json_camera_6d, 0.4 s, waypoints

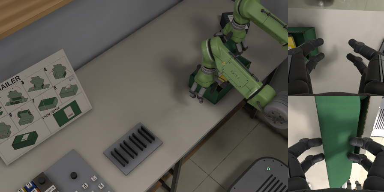R 365 -204 1472, -9 54 84, 71 63 -33, 49, tips 19 -32 130, 18 33 131, -18 32 130, -18 -32 130. L 241 -11 1371, 0 60 80, -71 56 -42, 51, tips 18 33 146, 18 -34 147, -18 -35 147, -18 33 146. Base. Camera 1237, 0 -60 -80
{"right": {"position": [0.365, -0.204, 1.472], "rotation": [0.701, -0.567, 0.433, 0.708, 0.626, -0.327], "gripper": 0.049, "thumb": [0.019, -0.032, 0.130], "index": [0.018, 0.033, 0.131], "middle": [-0.018, 0.032, 0.130], "ring": [-0.018, -0.032, 0.130]}, "left": {"position": [0.241, -0.011, 1.371], "rotation": [0.704, 0.567, -0.428, -0.710, 0.563, -0.423], "gripper": 0.051, "thumb": [0.018, 0.033, 0.146], "index": [0.018, -0.034, 0.147], "middle": [-0.018, -0.035, 0.147], "ring": [-0.018, 0.033, 0.146]}, "base": [0.000, 0.000, 0.000]}

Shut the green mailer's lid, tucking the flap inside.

{"right": {"position": [0.378, -0.181, 1.481], "rotation": [0.700, -0.569, 0.430, 0.697, 0.674, -0.243], "gripper": 0.048, "thumb": [0.019, -0.032, 0.131], "index": [0.018, 0.032, 0.130], "middle": [-0.018, 0.032, 0.132], "ring": [-0.018, -0.032, 0.130]}, "left": {"position": [0.241, -0.011, 1.371], "rotation": [0.704, 0.567, -0.428, -0.710, 0.562, -0.423], "gripper": 0.051, "thumb": [0.018, 0.034, 0.146], "index": [0.018, -0.035, 0.146], "middle": [-0.018, -0.035, 0.147], "ring": [-0.018, 0.034, 0.146]}, "base": [0.000, 0.000, 0.000]}
